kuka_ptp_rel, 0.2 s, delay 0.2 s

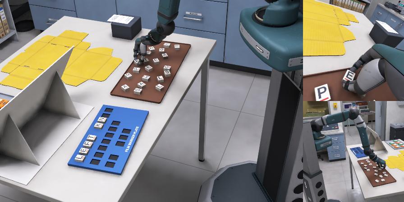R joints 52 70 99 -30 31, 438 -438 23, 33 8 -94, 24 -97 0, 13, tips 15 26 124, 15 65 125, 6 43 73. Torso joints 788. Base. Camera 689 1049 937, -16 -78 -61, -97 23 -5

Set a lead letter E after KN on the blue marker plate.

PTP_REL {A1 -2.43, A2 -1.47, A3 2.65, A4 -0.86, A5 -0.81}
GRIP(0.0)
SET_thumb({thumb_x 0.8, thumb_y 1.4, thumb_z -0.3})
SET_middle({middle_x 0.0, middle_y 0.6, middle_z -1.7})
